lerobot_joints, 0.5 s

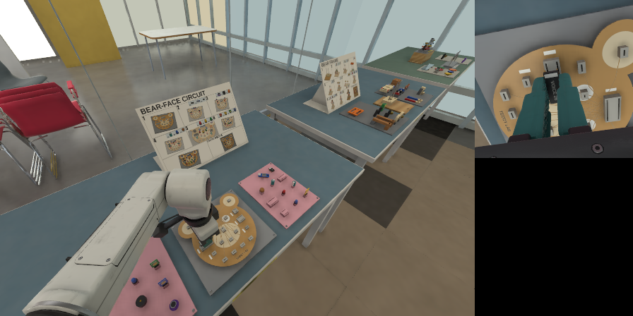R joints -62 78 106 101 -75 -77 47, 748 64 66, 0 -1 -100, 100 1 0, 14. Torso joints 457. Base. Camera 507 143 585, 57 -47 -67, -63 -78 0
{"j1.pos": -61.9, "j2.pos": 78.1, "j3.pos": 105.7, "j4.pos": 101.0, "j5.pos": -75.2, "j6.pos": -77.1, "j7.pos": 47.3, "grip.pos": 15, "t1.pos": 457.1, "forward.pos": 0.0, "left.pos": 0.0, "turn_left.pos": 0.0}

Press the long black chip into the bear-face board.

{"j1.pos": -61.8, "j2.pos": 77.4, "j3.pos": 106.3, "j4.pos": 100.4, "j5.pos": -74.3, "j6.pos": -76.5, "j7.pos": 47.7, "grip.pos": 1, "t1.pos": 457.2, "forward.pos": 0.0, "left.pos": 0.0, "turn_left.pos": 0.0}
